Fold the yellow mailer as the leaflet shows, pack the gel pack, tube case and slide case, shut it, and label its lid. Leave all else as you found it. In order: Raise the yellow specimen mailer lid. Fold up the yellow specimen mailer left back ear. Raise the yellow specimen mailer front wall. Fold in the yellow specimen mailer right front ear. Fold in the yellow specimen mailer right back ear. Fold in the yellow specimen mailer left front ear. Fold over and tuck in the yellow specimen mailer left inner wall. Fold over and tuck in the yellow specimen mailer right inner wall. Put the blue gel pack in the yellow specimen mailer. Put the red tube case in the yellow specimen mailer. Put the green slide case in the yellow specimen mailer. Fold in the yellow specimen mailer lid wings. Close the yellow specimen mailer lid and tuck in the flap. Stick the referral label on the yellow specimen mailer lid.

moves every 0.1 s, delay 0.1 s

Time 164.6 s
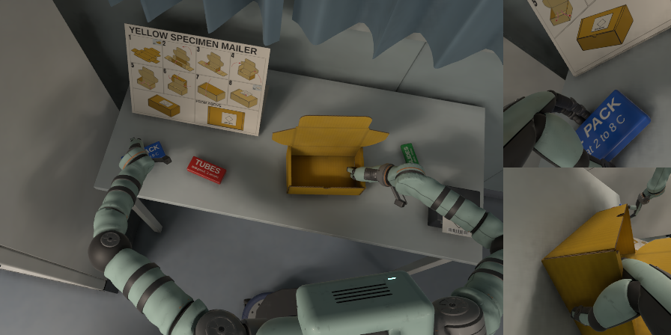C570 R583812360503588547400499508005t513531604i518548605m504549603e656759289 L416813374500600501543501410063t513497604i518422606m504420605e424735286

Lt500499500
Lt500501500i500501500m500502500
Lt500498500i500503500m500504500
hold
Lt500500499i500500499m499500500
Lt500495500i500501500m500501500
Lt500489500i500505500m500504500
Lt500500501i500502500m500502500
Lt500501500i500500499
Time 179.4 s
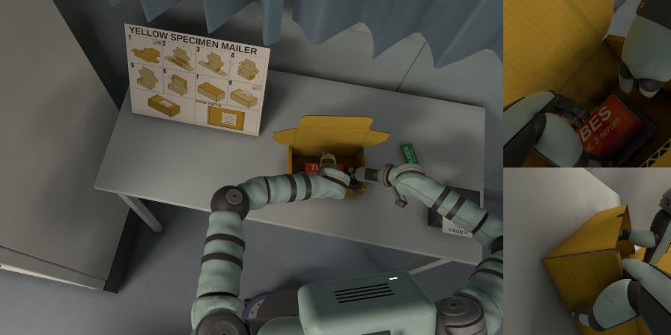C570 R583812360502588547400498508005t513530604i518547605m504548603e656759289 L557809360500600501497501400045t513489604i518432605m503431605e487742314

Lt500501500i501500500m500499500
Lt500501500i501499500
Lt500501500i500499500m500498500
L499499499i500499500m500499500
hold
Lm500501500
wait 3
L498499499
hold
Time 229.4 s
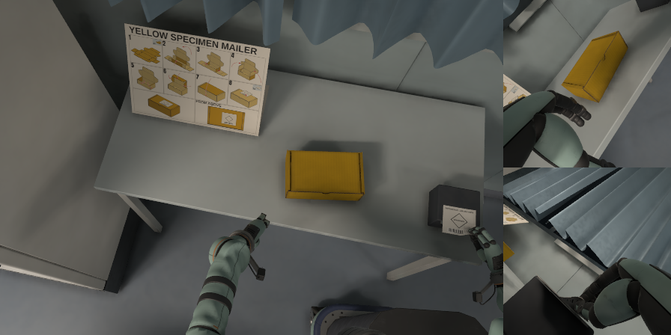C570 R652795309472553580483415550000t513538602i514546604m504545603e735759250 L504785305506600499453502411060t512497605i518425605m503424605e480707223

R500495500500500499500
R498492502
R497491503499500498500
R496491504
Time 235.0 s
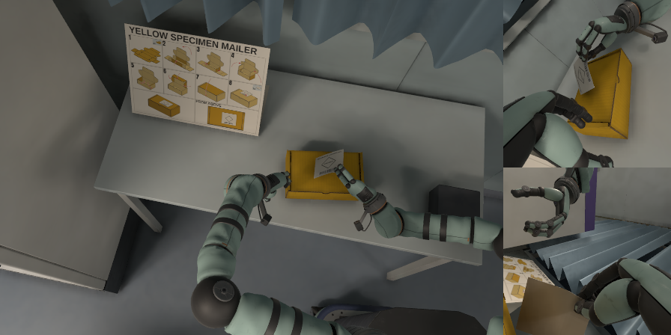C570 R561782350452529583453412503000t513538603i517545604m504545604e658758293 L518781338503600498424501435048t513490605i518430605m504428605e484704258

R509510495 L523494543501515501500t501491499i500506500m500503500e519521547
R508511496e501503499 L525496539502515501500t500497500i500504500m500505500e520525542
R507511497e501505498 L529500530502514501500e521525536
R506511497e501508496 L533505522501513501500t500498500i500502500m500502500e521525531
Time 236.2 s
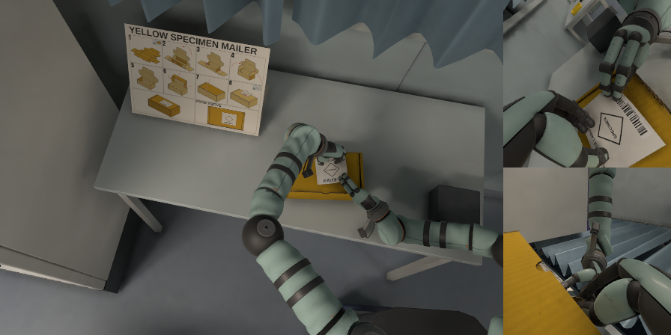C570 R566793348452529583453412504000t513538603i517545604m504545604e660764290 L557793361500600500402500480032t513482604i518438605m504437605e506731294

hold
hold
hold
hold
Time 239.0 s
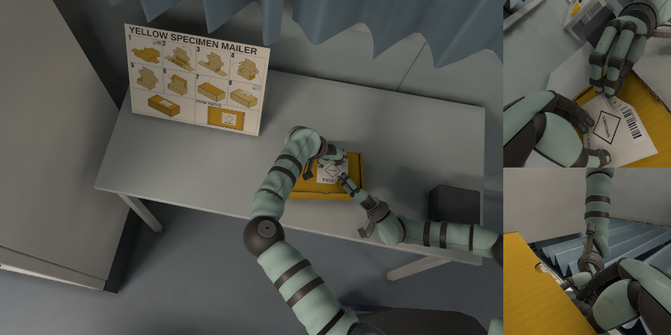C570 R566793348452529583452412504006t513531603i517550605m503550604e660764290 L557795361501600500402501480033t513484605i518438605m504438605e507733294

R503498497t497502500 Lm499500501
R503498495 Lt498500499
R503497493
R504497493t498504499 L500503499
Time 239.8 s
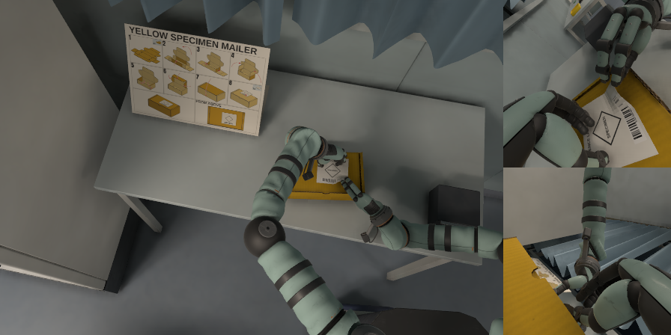C570 R568792344452529583453412504007t512531603i517550605m503551605e663765290 L557795361501600501402501480032t512484604i518438605m503439605e507733294

R503499494t500497501i500502500 Lm500498501
R504499495t500498500
R504498495 Lt501500501
R503498496 Lm500498502
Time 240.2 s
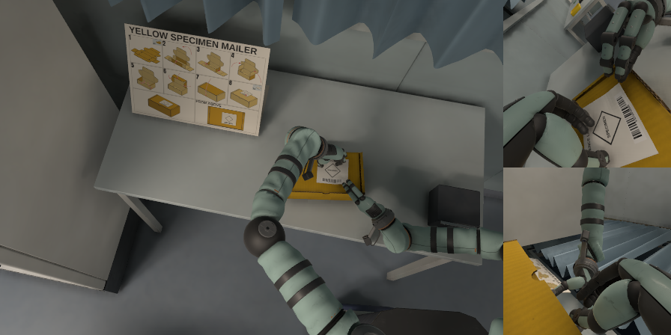C570 R569792342452529583452412504013t513527604i517552605m503552605e665765290 L557795361501600501402501480033t512484604i518438605m503439605e507733294

hold
hold
Lm500497501
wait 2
Lt501501500
R500499500
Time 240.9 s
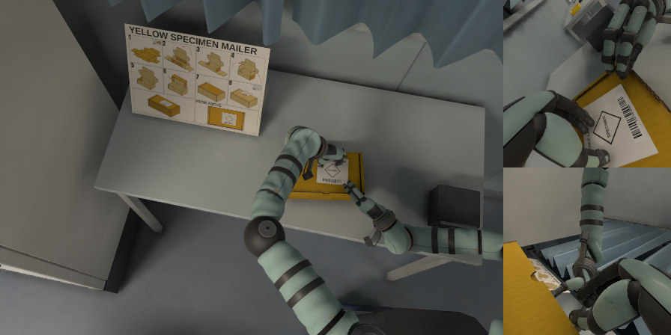C570 R570792342452529583453412504014t512526604i517553605m503552605e666765290 L557795361501600501402501480032t512483605i518438605m504438605e507733294

hold
hold
R501498498i500501500m500501500 Lm499497502
R506491492t500498500i500502500m500503500 Lt501502500
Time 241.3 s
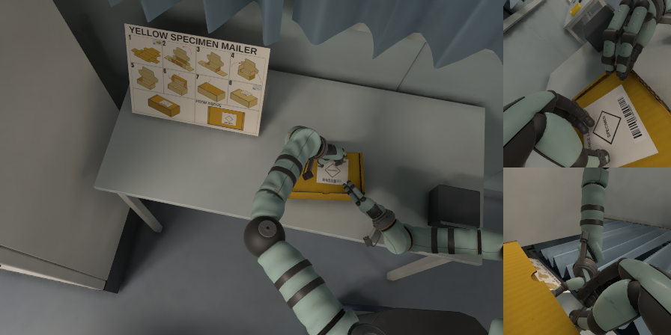C570 R570792342452529583453412504014t512526604i517553605m503552605e666765290 L557795361501600501402501480032t513483605i518438605m504438605e507733294

R512482486t500497500i500503500m500503500 L500502498
R522477486500500499500t500496500i500503500m500504500 L502497498
R531475489e537484507 L505493498499499501500t501500500
R539476492t500497500i500503500m500503500e541482505 L512493498t500499500m500498500
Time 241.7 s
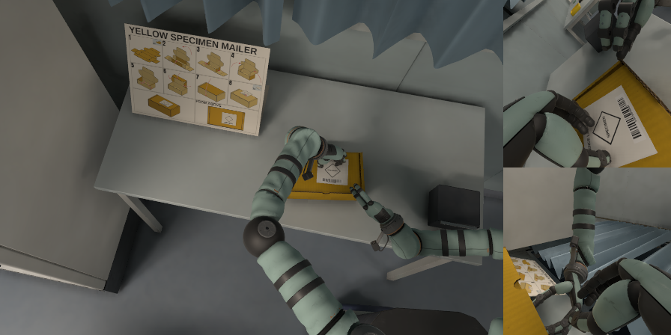C570 R575786337453530583452413504019t512524604i517555605m503555605e675763291 L557795361501600500402501480034t513485605i518438605m503437606e507732294

R546479493500499501500e545483499 L517496498t499499500m500501499
R550484492t500497500i500503500m500503500e547483494 L514502498m501502499
R551488492e546484490 L507507498m501502499
R551490493t500497500i500503500m500503500e545484487 L502506498
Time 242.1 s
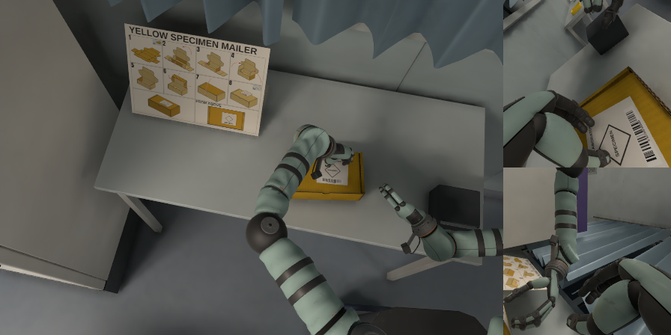C570 R594778334452530582452412504025t512521604i517558605m503558605e694755291 L563794361500600500402500479034t513484605i518438605m503436606e509732295

R551491493e544482484 L500502498
R551491493t500497500i500503500m500503500e542480481 L500497496
R551491494e540479477 L500492493
R552490493t501496500i500503500m500503500e538478474 L500492487
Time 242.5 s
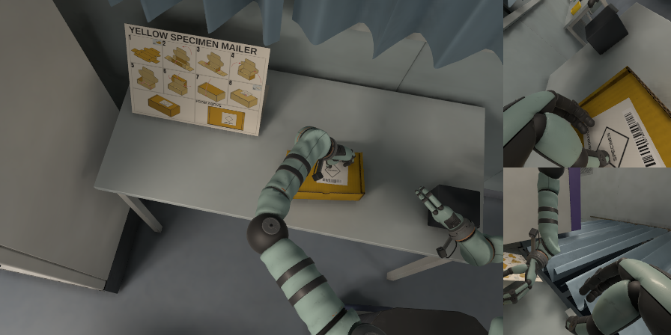C570 R616774330452530582452412504030t512518604i518561605m503561605e714747284 L563795360500600500402500479033t512484605i517438605m504438605e508732295

R552490492e535476472 L500496482
R552491492t500496500i500503500m500503500e531476471 L499503486
R548492494e527478471 L499508493
R529495497e515488482
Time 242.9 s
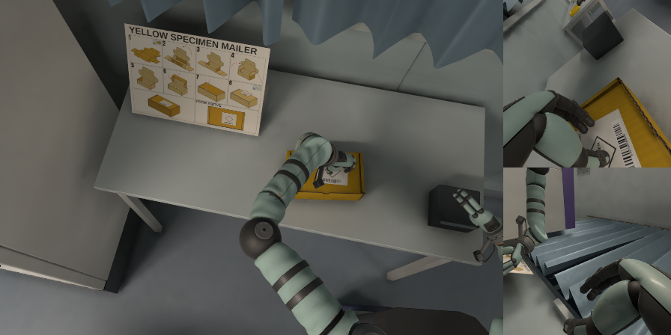C570 R641769326452530582452412504038t513514604i518564605m503565605e733734268 L563795354500600500402500479033t512484605i517438605m504438605e504731292

R510498499e504496495
L497496499
L494491499
L489492499
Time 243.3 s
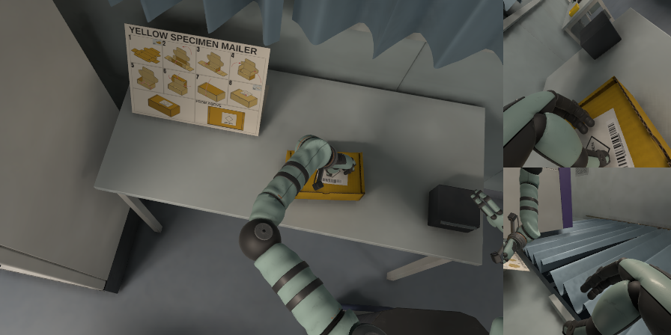C570 R646769326452530582452412504040t512513604i518565605m503566605e734733266 L563795354500600500402500479033t512484605i517438605m504438605e504731292

L485497499
L488503499
L494507499
L498506500
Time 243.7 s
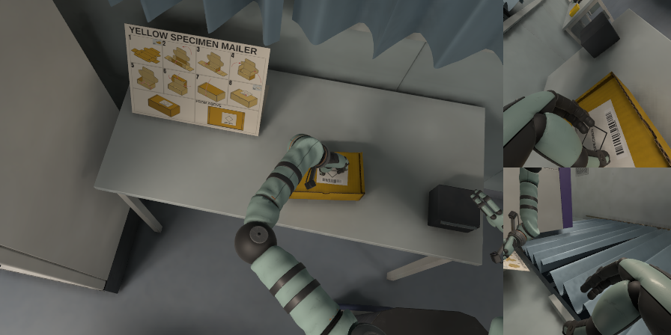C570 R646769326452530582452412504040t512513604i518565605m503566605e734733266 L558794354500600500402500479033t512484605i517438605m504438605e502730290

L500501499
L499496497
L499492494m499500501
L500492487
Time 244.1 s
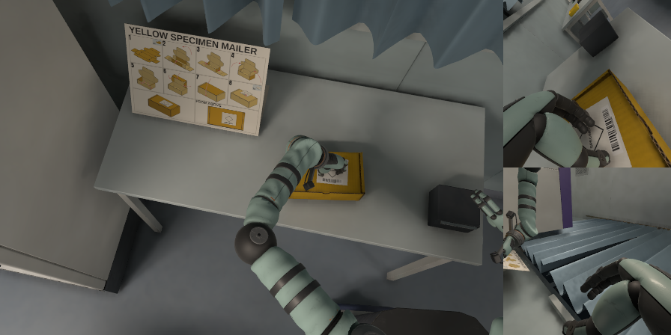C570 R646769326452530582452412504040t512513604i518565605m503566605e734733266 L557795354500600500402500479033t512484605i518438605m504438605e502731290

L500496482e491492491
L500503486
L500507493
L500506497
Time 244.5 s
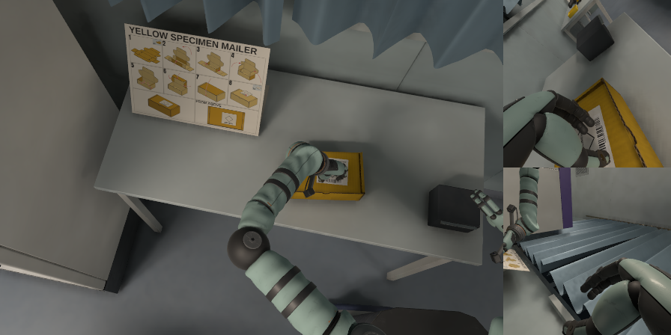C570 R646769326452530582452412504040t512513604i518565605m503566605e734733266 L557794349500600500402500479033t512484605i518438605m503438606e498728287

L500501499
L501495499m501499500
L504491499
L511492499
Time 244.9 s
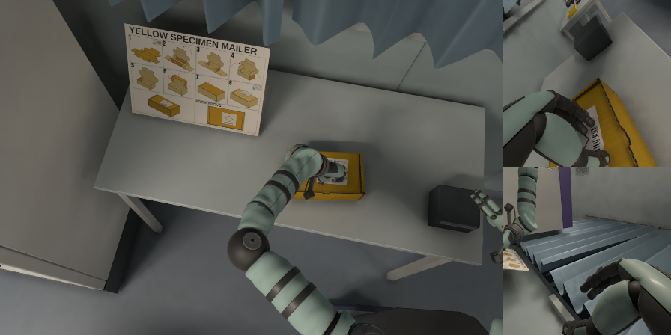C570 R646769326452530582452412504040t512513604i518565605m503566605e734733266 L557795348500600500402500479033t512484605i518438605m503438605e498728286

L516497498
L513503498
L506507499
L502505499
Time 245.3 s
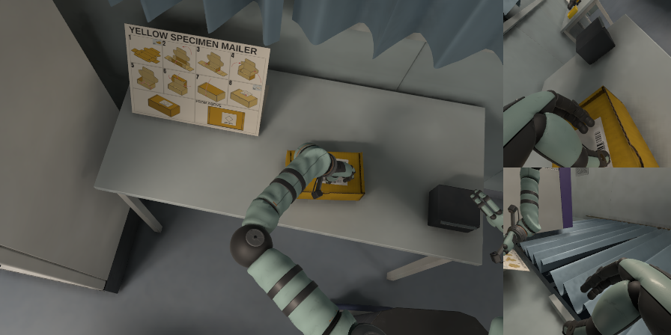C570 R646769326452530582452412504040t512513604i518565605m503566605e734733266 L562794348500600500402500479033t512484605i518438605m504438605e500729288

hold
R500499499
Lm499499501
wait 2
L496483500500499500500i501498500m500498501
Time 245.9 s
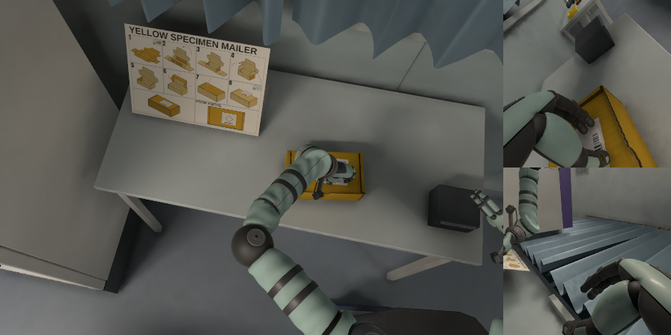C570 R646769326452530582452412504040t512513604i518565605m503566605e734733266 L563796348500600500402500479033t512484605i517438605m503439605e500729288

L490468500500498500500t500501500i500498500m500497501
L476472500500495500500m500499500e490482490
L461486500500492500500
L453494501500490500500t500501500
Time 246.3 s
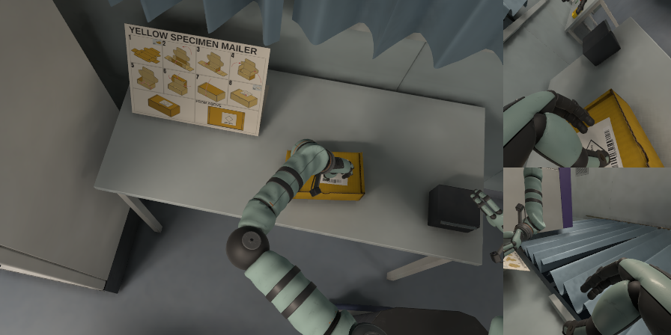C570 R646769326452530582452412504040t512513604i518565605m503566605e734733266 L558787348500600500403500475035t512484605i518437605m503436606e497724285

L451497502500490500500t500501500i500499500m500499500
L451498502500490500500
L451498502500490500500t500502500i500499500
L451498502500489501500i500499500
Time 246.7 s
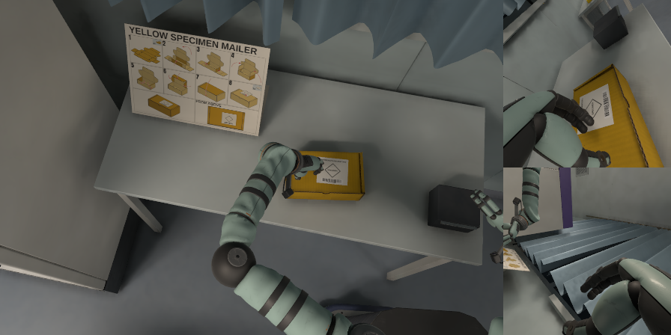C570 R646769326452530582452412504040t512513604i518565605m503566605e734733266 L536785349501600500408501461036t512485605i518436605m503436606e490722277

L451498502500489501500i500499500m500499500e494497490
L451497502500490500500i500499500e496497492
L455497501500491500500
L473498500500494501500
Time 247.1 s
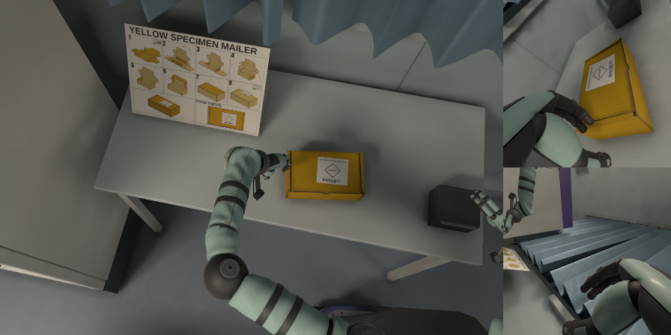C570 R646769326452530582452412504040t512513604i518565605m503566605e734733266 L514785351501600500415501447039t512486605i518435605m503435606e487721271

L492499500
hold
L502498499
hold
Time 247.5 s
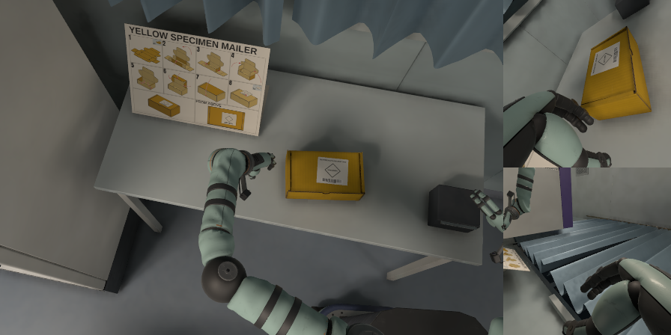C570 R646769326452530582452412504040t512513604i518565605m503566605e734733266 L507785351500600500418500442039t512487605i518435605m503435606e486721270

hold
hold
hold
hold
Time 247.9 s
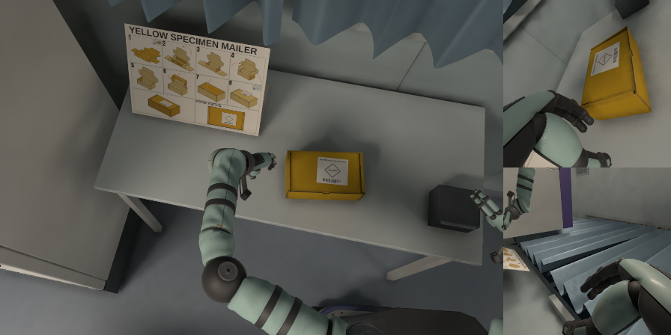C570 R646769326452530582452412504040t512513604i518565605m503566605e734733266 L507785351500600500418500442039t512487605i518435605m503435606e486721270

hold
hold
hold
hold
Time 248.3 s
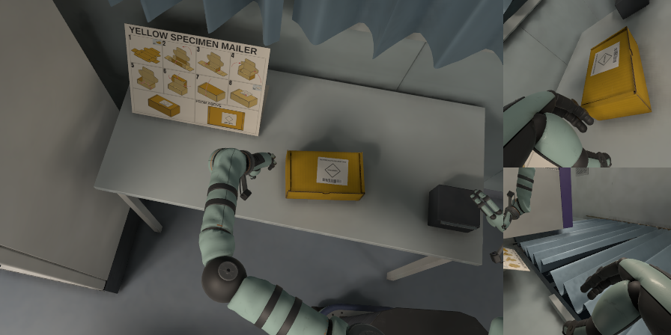C570 R646769326452530582452412504040t512513604i518565605m503566605e734733266 L507785351500600500418500442039t512487605i518435605m503435606e486721270

done
